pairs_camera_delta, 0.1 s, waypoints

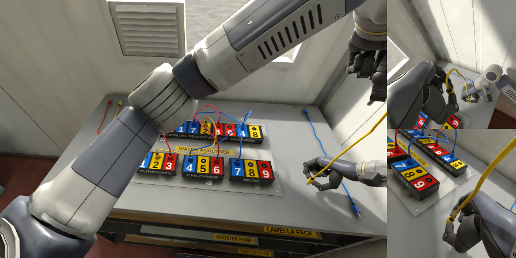R 381 170 567, -31 72 62, -31 -69 65, 2, tips 19 33 107, 19 56 108, 6 44 72, -10 40 63, -21 39 57. L 314 -54 292, 25 81 53, -69 53 -50, 2, tips 17 -34 107, 19 -57 109, 6 -45 63, -10 -43 56, -22 -42 51. Base. Camera 1387, 0 -68 -73

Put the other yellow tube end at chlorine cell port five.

R: position x=-8 y=-2 z=-4 rotation rx=-0.2 ry=-0.1 rz=-0.2 grip=-2 thumb thumb_x=+2 thumb_y=+24 thumb_z=-16 index index_x=+6 index_y=-25 index_z=-20 middle middle_x=+0 middle_y=+0 middle_z=-2 ring ring_x=+0 ring_y=+0 ring_z=-2 little little_x=+0 little_y=+0 little_z=-1 | L: position x=-8 y=-4 z=+8 rotation rx=-0.4 ry=+0.3 rz=+0.6 grip=-2 thumb thumb_x=+4 thumb_y=-24 thumb_z=-16 index index_x=+6 index_y=+26 index_z=-23 middle middle_x=+0 middle_y=+0 middle_z=+0 ring ring_x=+0 ring_y=+0 ring_z=+0 little little_x=+0 little_y=+0 little_z=+0 | base forward=+0 left=+0 turn_left=+0.0
